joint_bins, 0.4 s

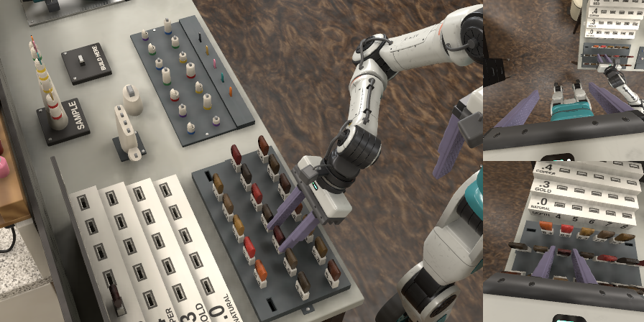R joints 2 44 -23 130 17 -86 51, 432 -287 845, 52 -10 -85, -18 -98 1, 43. L joints 145 8 -104 72 143 -103 64, 372 12 1297, 0 0 -100, 0 -100 0, 128. Torso joints 400. Camera 869 206 1991, -33 -48 -81, -83 56 1

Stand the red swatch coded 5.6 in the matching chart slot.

122 126 125 119 121 141 129 6 128 128 128 128 128 128 128 255 128
